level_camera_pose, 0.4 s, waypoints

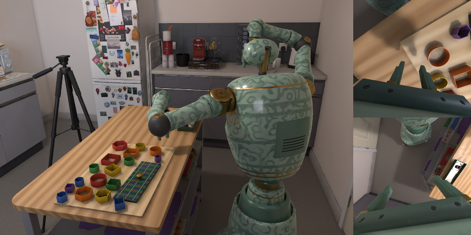R 436 301 1610, 0 100 -1, -93 0 -36, 110. L -80 623 1330, 1 100 2, -82 2 -58, 39. Base. Camera 695, -1 36 93, 100 2 0
R609575653500600499407500464110 L480656582501600502418502442039 B500500500

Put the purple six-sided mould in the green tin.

R609575653500600500407500464110 L476659546500600501421501439039
